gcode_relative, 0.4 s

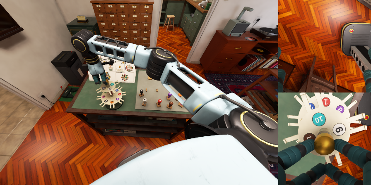R 550 -5 236, 0 -1 -100, -99 16 0, 21, tips 19 -19 130, 19 18 131, -19 5 127, -19 -5 127. L 292 451 398, 0 0 -100, 0 -100 0, 112, tips 19 66 131, 19 -66 131, -19 -66 131, -19 66 131. Base. Head -26 52. Camera 120 -30 622, 55 -27 -79, -44 -90 0

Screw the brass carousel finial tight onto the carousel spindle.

T1 G91 G1 X10.5 Y-10.6 Z0.0 A-0.1 B-0.5 C-49.4 S6.2
T1 M100 (thumb) -0.1 -2.5 1.2
T1 M100 (index) 0.0 3.1 2.2
T1 M100 (middle) 0.0 2.8 1.6
T1 M100 (ring) 0.0 -2.7 1.6
